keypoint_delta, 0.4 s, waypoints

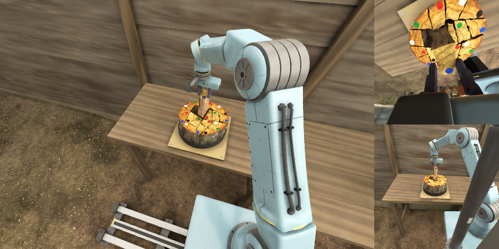R 60 469 550, 1 100 0, 91 -1 -41, 34. Base. Camera 733, 0 79 62, 100 0 0

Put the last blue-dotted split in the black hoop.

R500556500531500486469501514 B500500500
